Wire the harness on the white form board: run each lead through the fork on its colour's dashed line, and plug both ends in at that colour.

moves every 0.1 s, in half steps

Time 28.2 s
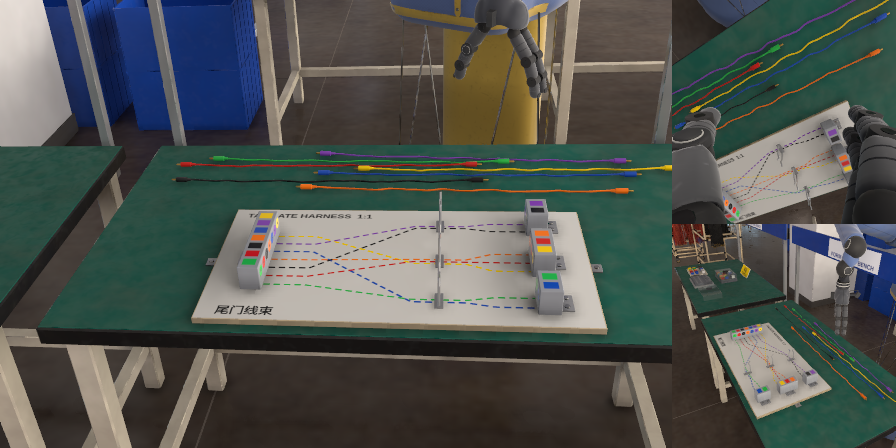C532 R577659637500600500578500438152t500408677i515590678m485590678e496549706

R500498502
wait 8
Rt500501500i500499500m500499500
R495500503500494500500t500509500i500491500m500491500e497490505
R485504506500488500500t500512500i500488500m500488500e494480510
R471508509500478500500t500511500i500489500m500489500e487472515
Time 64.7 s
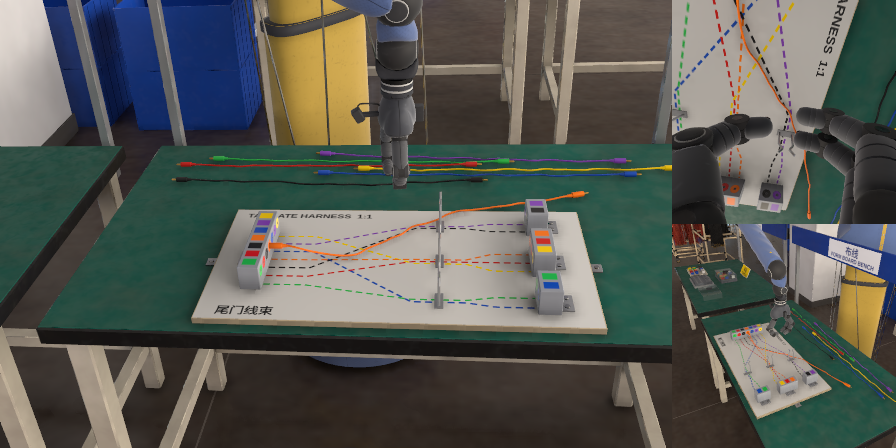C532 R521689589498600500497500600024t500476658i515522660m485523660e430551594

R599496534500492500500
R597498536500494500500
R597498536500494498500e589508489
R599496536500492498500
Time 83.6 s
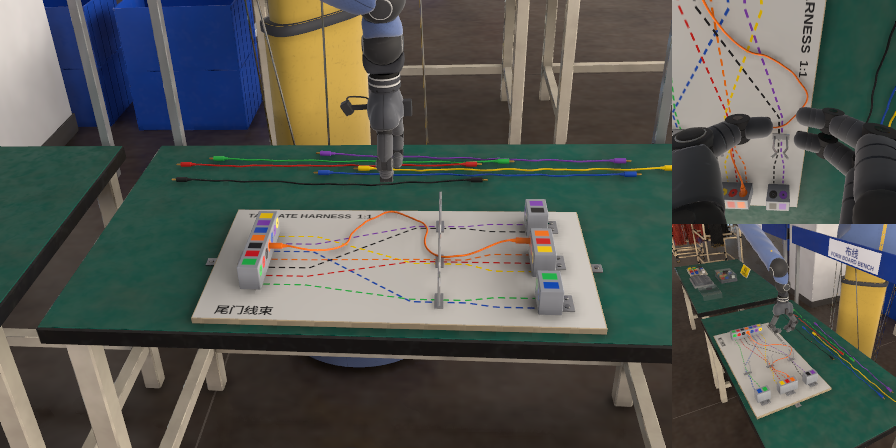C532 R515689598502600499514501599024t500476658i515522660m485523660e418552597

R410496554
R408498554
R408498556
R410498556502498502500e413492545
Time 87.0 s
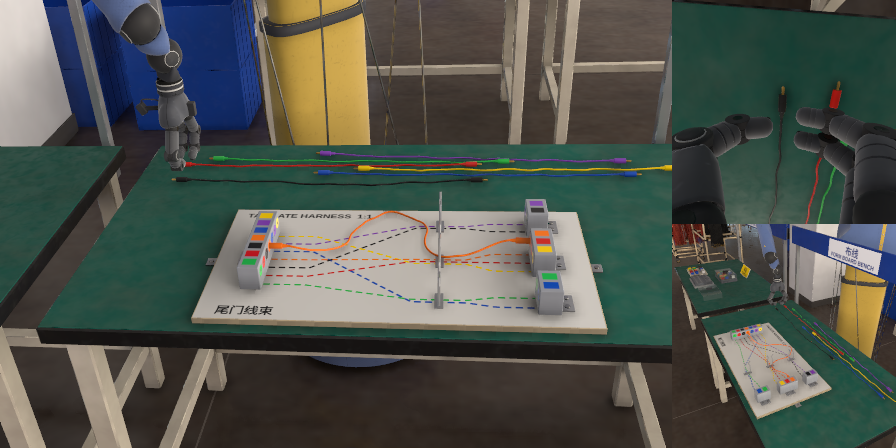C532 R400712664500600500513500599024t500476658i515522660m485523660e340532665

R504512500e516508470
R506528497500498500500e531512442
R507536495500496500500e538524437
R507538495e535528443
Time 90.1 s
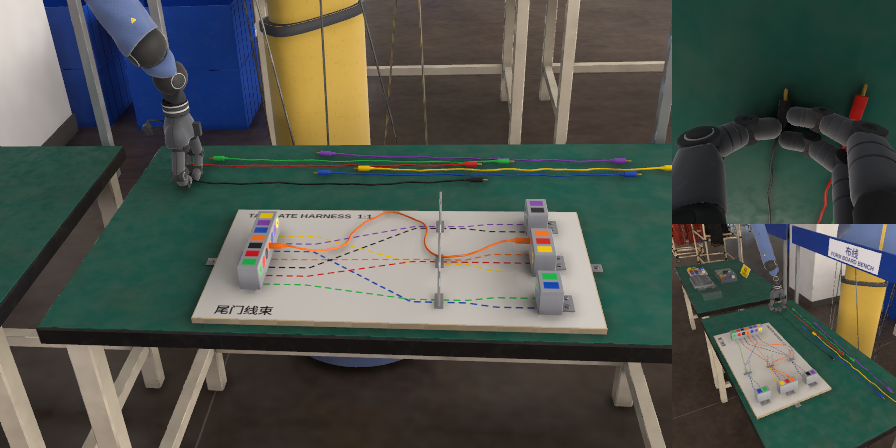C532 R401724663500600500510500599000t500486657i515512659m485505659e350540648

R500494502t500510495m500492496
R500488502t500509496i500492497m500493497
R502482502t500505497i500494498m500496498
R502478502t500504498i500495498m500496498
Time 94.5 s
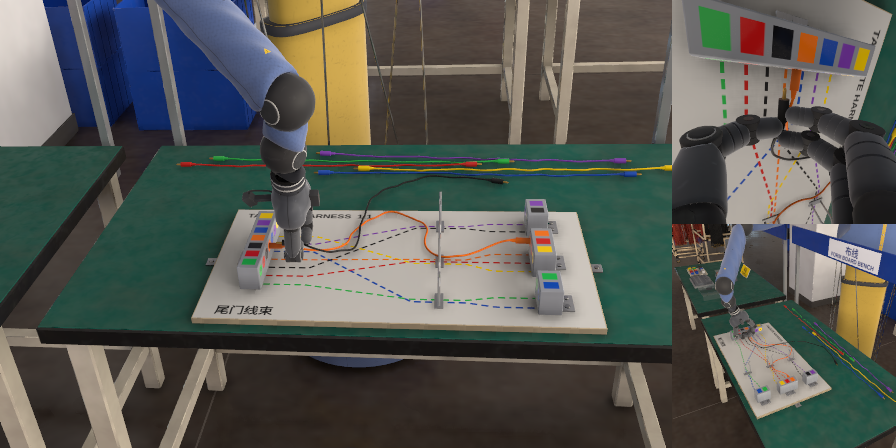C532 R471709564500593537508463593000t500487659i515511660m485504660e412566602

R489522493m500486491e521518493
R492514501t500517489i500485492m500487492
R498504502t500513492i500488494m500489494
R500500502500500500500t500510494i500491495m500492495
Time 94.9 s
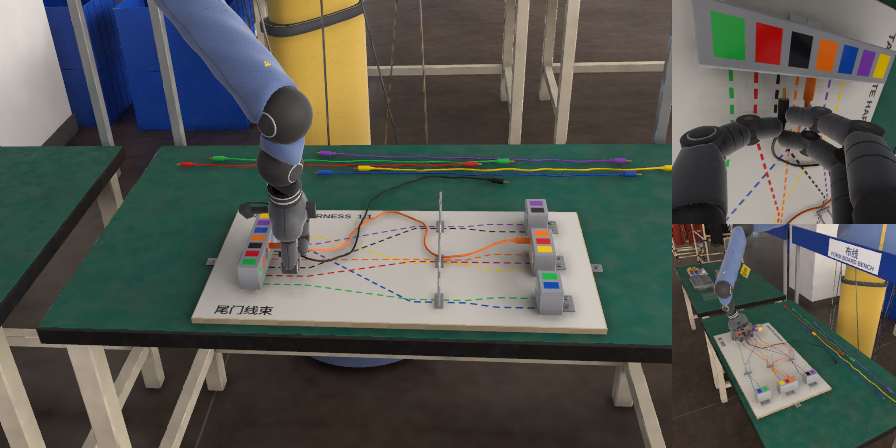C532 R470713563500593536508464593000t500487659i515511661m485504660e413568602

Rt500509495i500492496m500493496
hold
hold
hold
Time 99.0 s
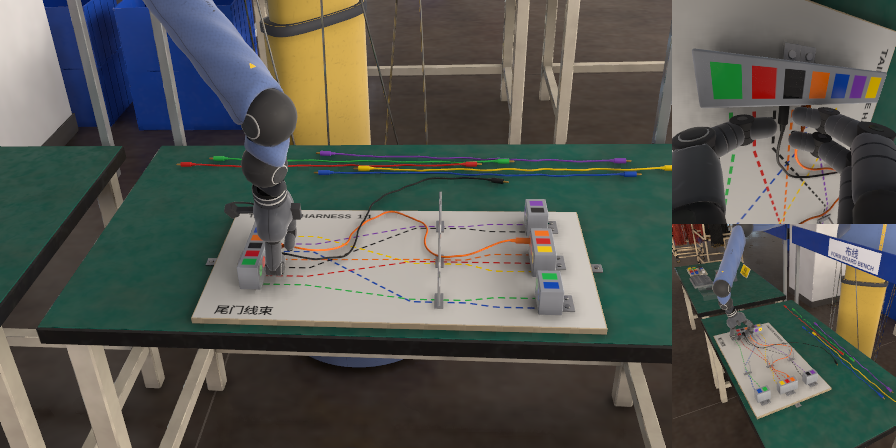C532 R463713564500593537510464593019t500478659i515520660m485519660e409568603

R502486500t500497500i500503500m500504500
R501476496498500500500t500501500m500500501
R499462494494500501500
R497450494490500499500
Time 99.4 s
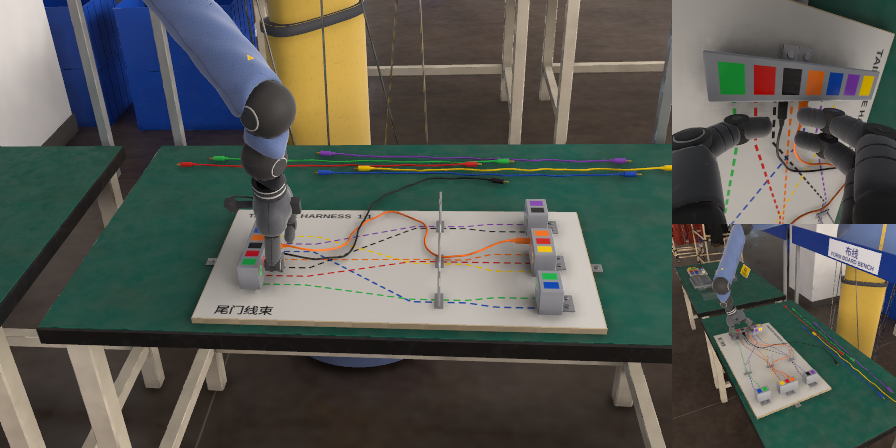C532 R463709563499594535511466593025t500476659i515523660m485523660e407565604

R500436498482502500500
R499432504474502501500
R501440506476502499500
R503454506482502498500
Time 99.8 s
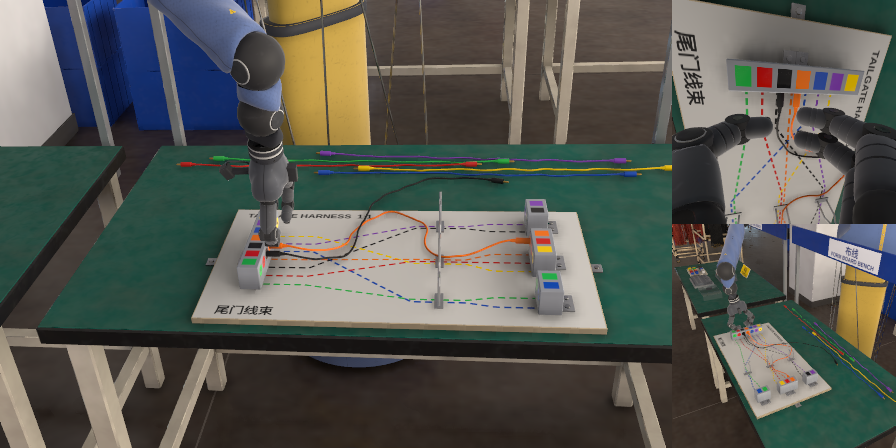C532 R463697562499598520511480597024t500476659i515523660m485523660e393557610

R502476504
R502492502498500500500
hold
hold
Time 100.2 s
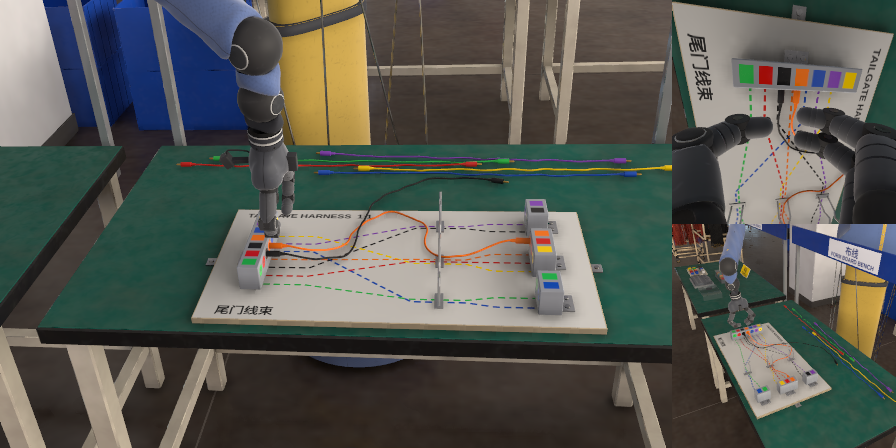C532 R463693562500599515512485598024t500476659i515523660m485523660e390555611

R507488511
R521478522498498500500
R541474535498496498500
R558476547498496498500e515498490
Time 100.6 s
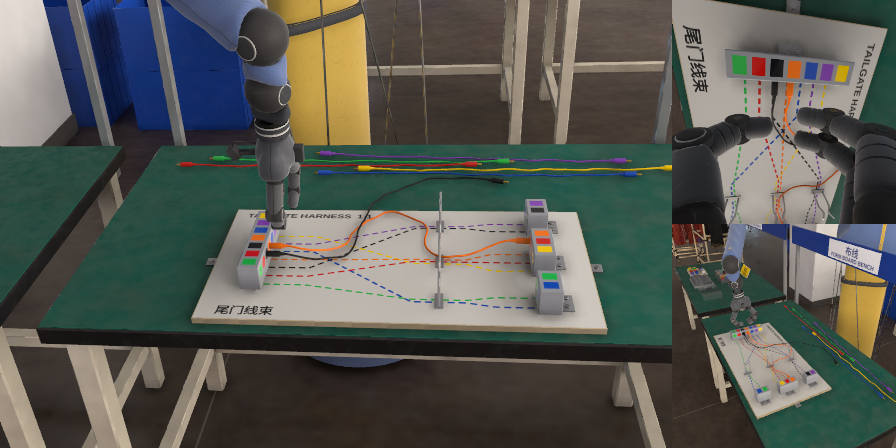C532 R468690566500599514511486599024t500476659i515523660m485523660e390555611

R569484556496496500500e524500485
R576492561496496500500
R579496565498496500500
R579498565498496500500
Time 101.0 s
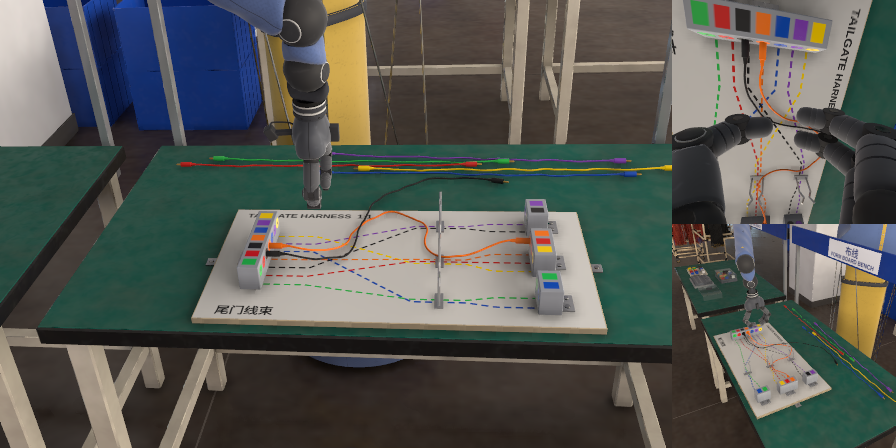C532 R484689578499599511508489599024t500476659i515523660m485523660e395555608

R576498563498496498500
R578496563498494498500e542514481
R578496563498494498500e550512478
R581498564498496498500e558516477
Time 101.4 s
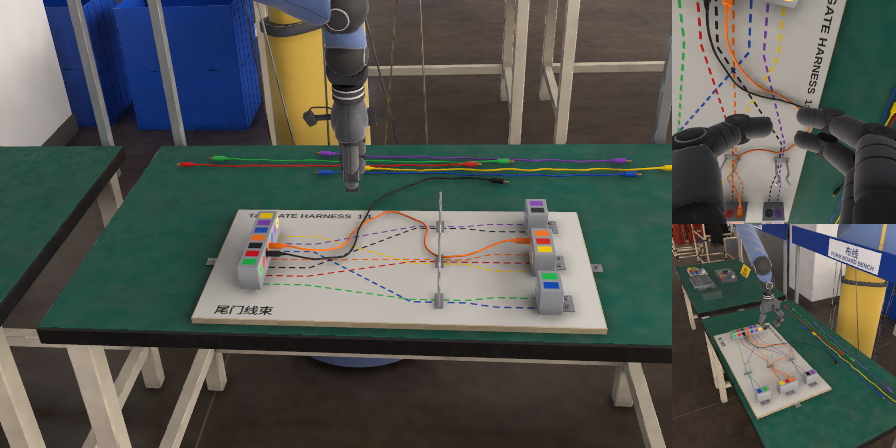C532 R501688591500600509504492600024t500476659i515523660m485523660e405558603

R579498565498496500500
R578496563496496500500
R578498563496496499500
R576500563498494498500
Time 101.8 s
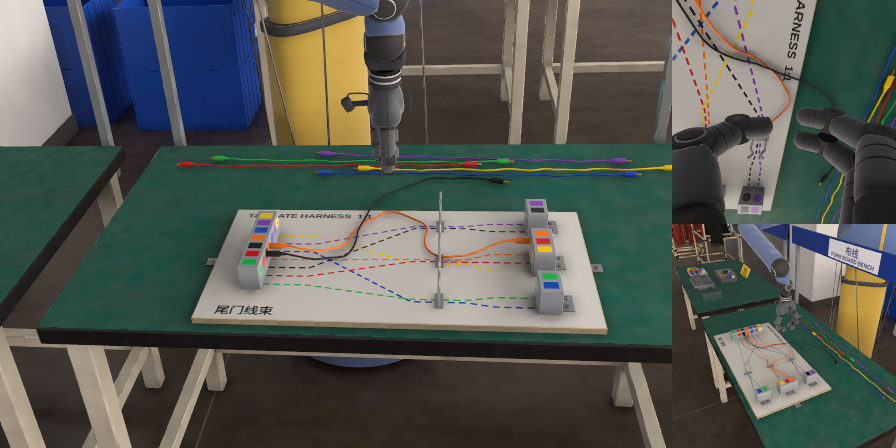C532 R517689603499600506501494600024t500476659i515523660m485523660e419563598

R576504563498494500500e572520481
R576508563496496500500e583524484
R578514561496496499500e581528488
R574522561498496498500e580530492
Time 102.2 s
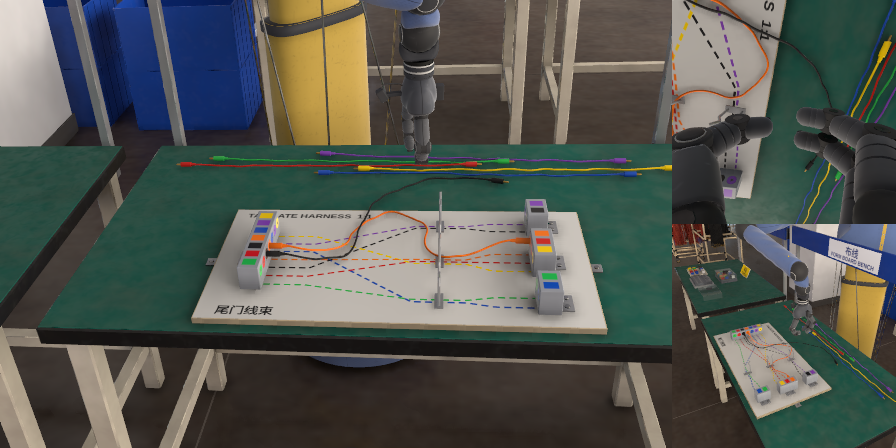C532 R536691618499600503497497600024t500476659i515523660m485523660e438569595

R574524561498496498500
R574522561496496499500
R574522559496496499500
R569526556496496500500
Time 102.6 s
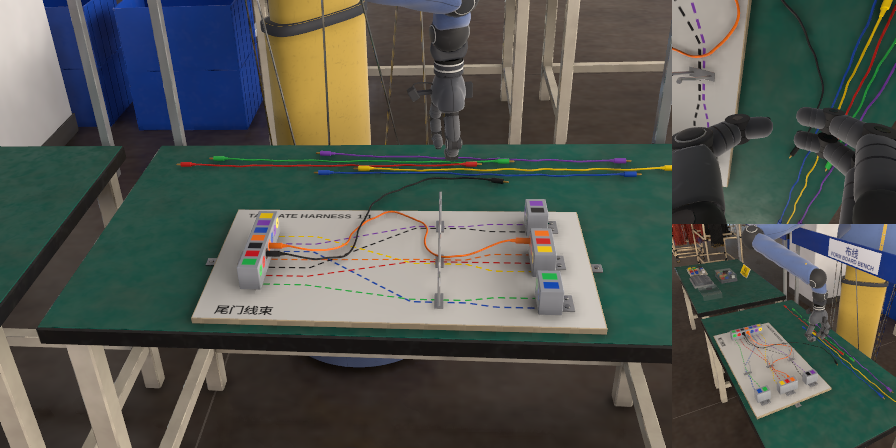C532 R552697630500600501494499600024t500476659i515523660m485523660e458576594

R561530551498496500500
R549530540e558526509
R532522528
R518514518
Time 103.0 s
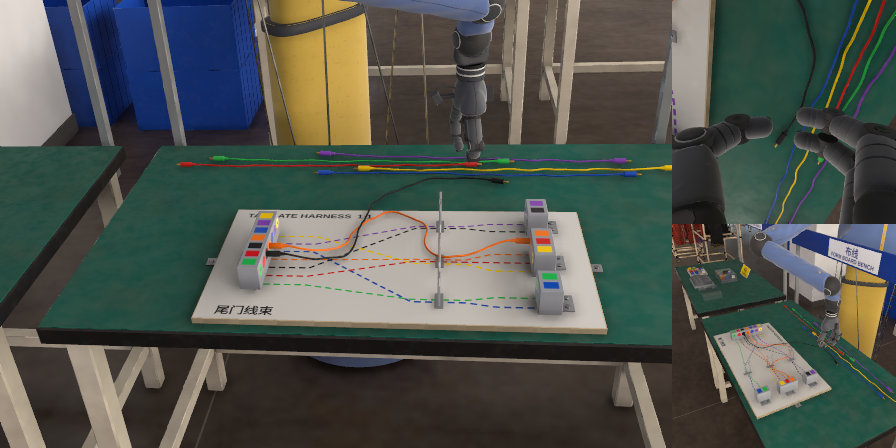C532 R563703638499600500492500600024t500476659i515523660m485523660e472582596

R507506509
hold
hold
R509510505500510500500
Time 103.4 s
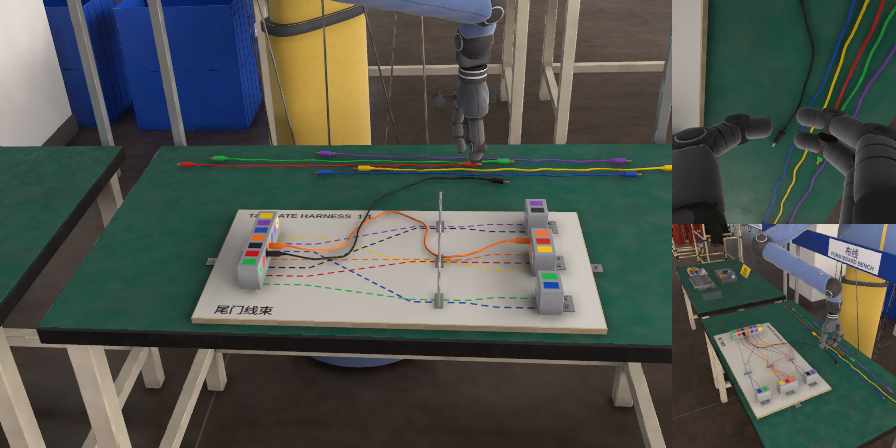C532 R564705640500600500492500600024t500476659i515523660m485523660e473583596

R519520506498520500500
R525526505498528500500
R527530505500532498500
R527532507500532498500
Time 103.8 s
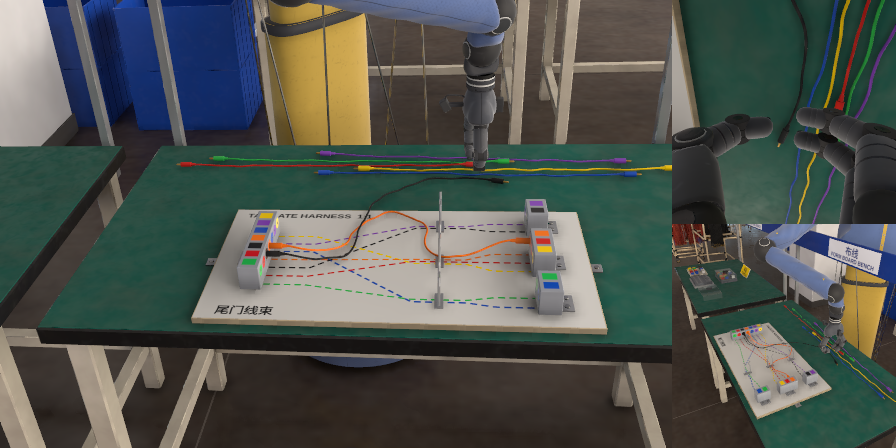C532 R569711640500600500512500599024t500476659i515523660m485523660e477589599

R527530507500532500500
R527530507498534500500
R525532507498532500500
R519528506500520498500
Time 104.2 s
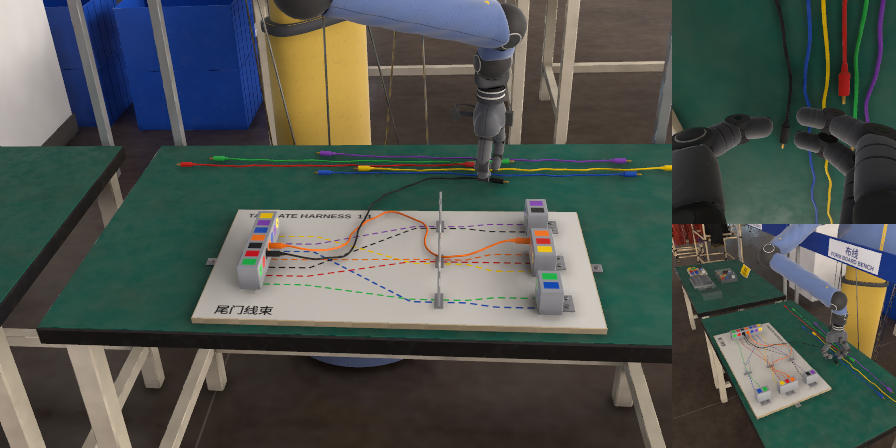C532 R575718641499600500536500593024t500476659i515523660m485523660e483595602

R508522503500508498500
R502518502
R500514502e502502502
hold
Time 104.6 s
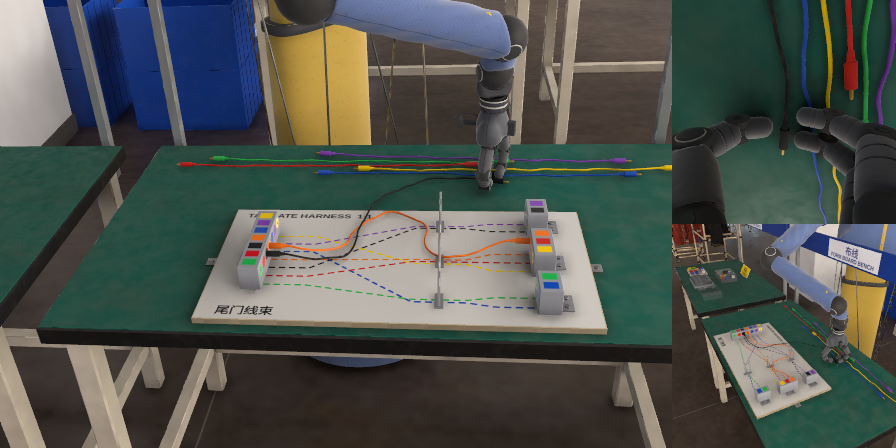C532 R576723641500600500540500592024t500476658i515523660m485523660e483598603

R500500502
hold
Ri500500501
Rt500504500i500496501m500496500
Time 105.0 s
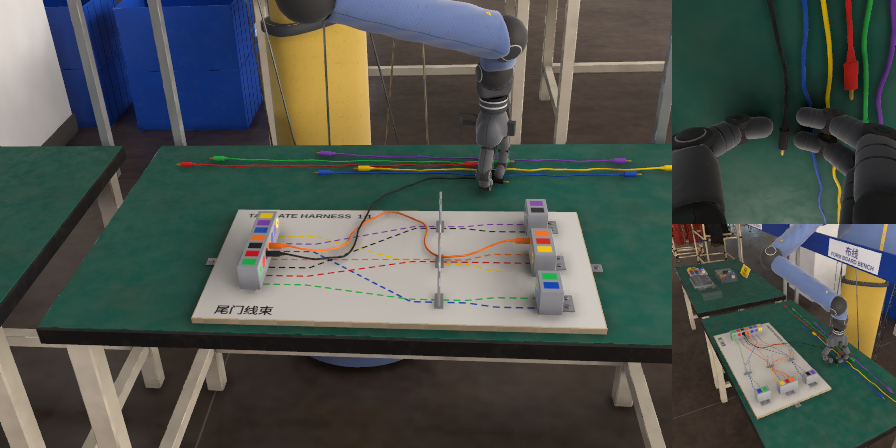C532 R576723641500600500540500592024t500476658i515523660m485523660e483597603

Rm500495500
Rt500504500i500495500
Rt500503500i500495500m500495500
Rt500503500i500495500m500495500
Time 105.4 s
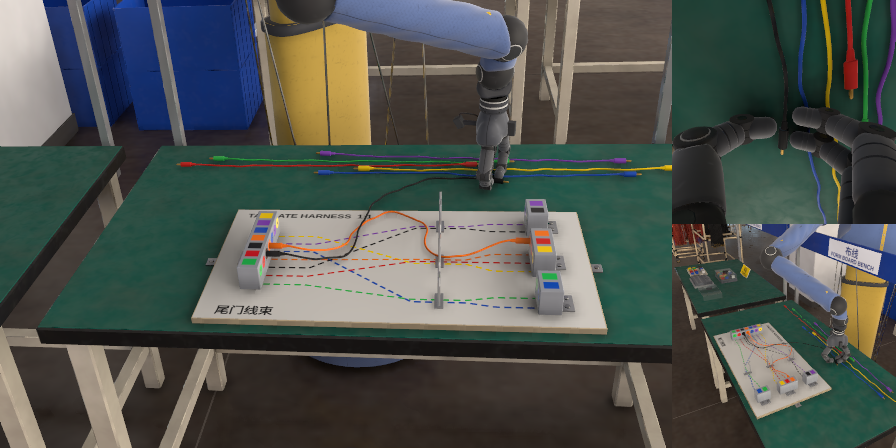C532 R577723641500600500540500592015t500480658i515518660m485518660e483597603

Rt500503500i500495500m500495500
Rt500503500i500495500m500495500
Rt500503500i500496500m500495500
Rt500504500i500496500m500495500
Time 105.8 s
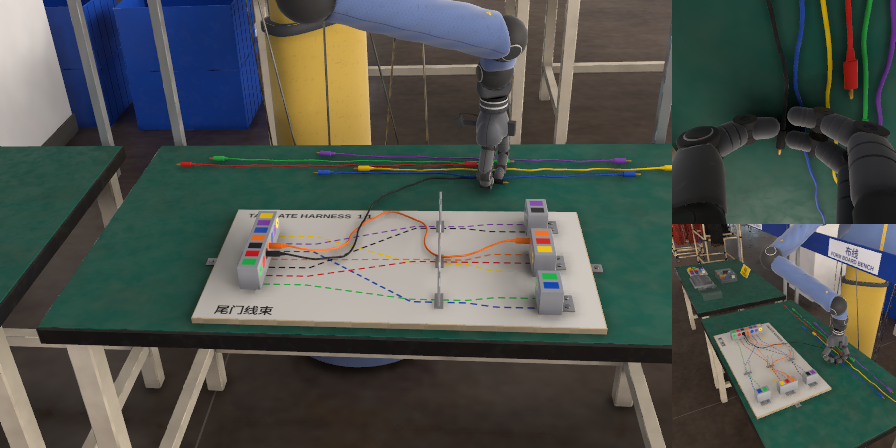C532 R577723641500600500540500592006t500484659i515513659m485512660e483597603

Rt500499500i500496501m500501500
Ri500496501m500501500
Ri500496501
Ri500495500
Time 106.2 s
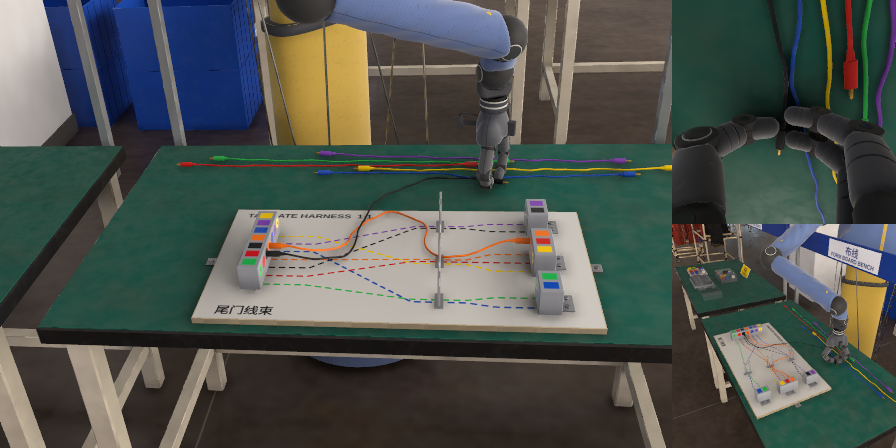C532 R577723641500600500540500592006t500483659i515510660m485513660e483597603

Ri500495500
Ri500495500
Ri500495500
Rt500506498i500497499m500497499
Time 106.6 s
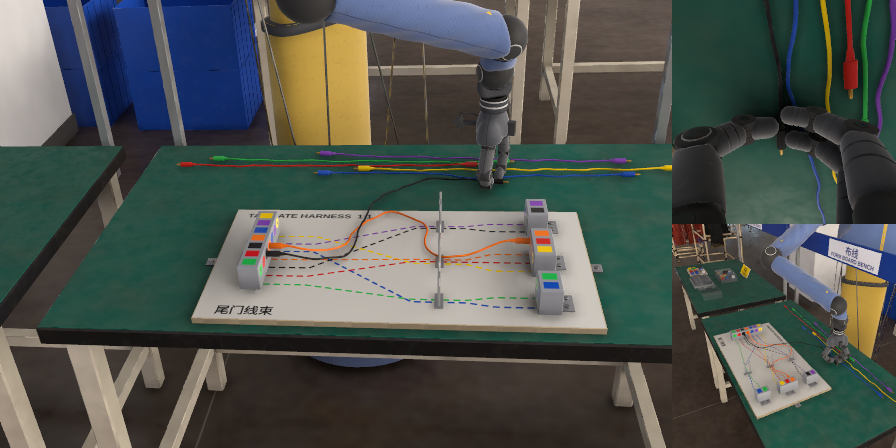C532 R577723641500600500540500592004t500482659i515505660m485513660e483597603

Rt500510495i500495496m500493496
R498500502t500514493i500492494m500490495
R498494502i500492495m500490495
R498486502
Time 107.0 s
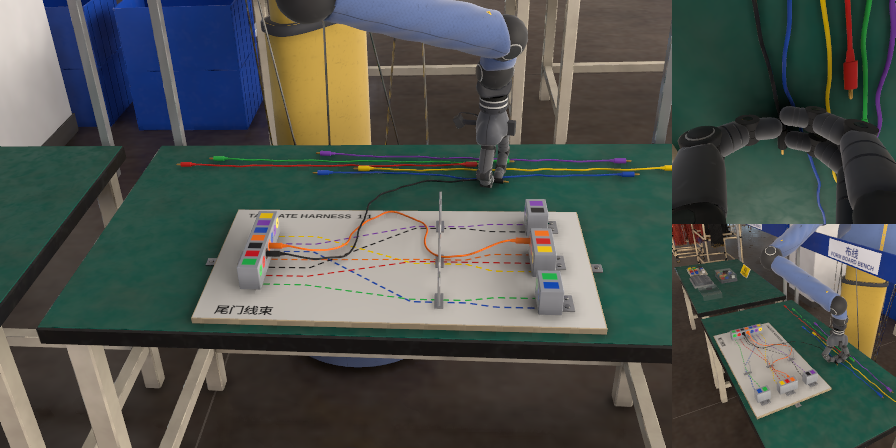C532 R576723641500600500540500592000t500486658i515505659m485512660e483597603

R500480502
R500478504m500489495
R500476504t500511494i500492496
R500476502
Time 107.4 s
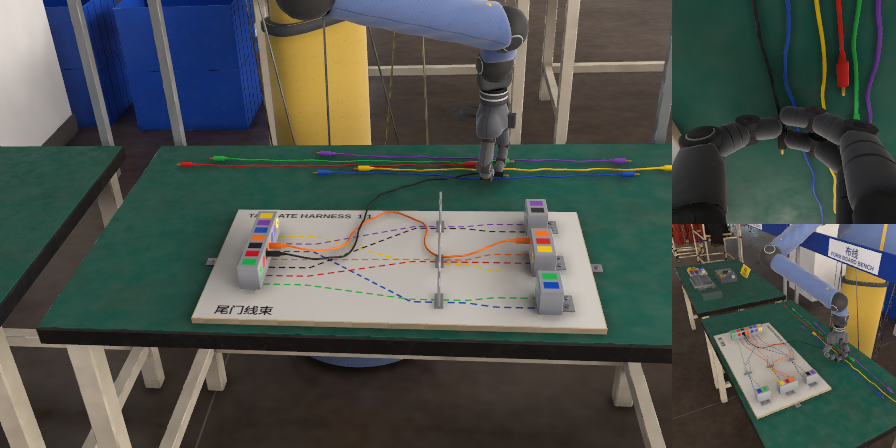C532 R576719641500600500539500592000t500486658i515505659m485512660e483595602

R500484502
Ri500491495
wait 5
R500498502
hold
hold
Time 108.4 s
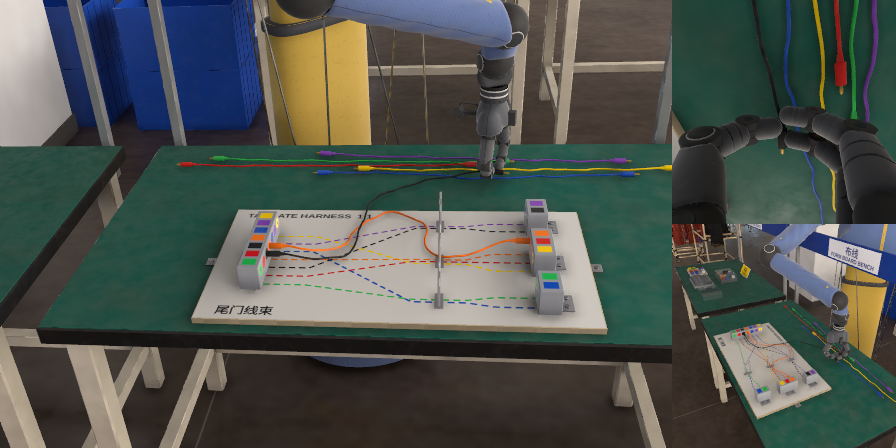C532 R576717641500600500539500592000t500486658i515504660m485512660e483594602

R500490500t500514492i500490494m500487494
R498480496t500516490i500487492m500485492
R491460489500498500500t500517489m500484491e492466485
R484440482500494500500t500517489e493432473
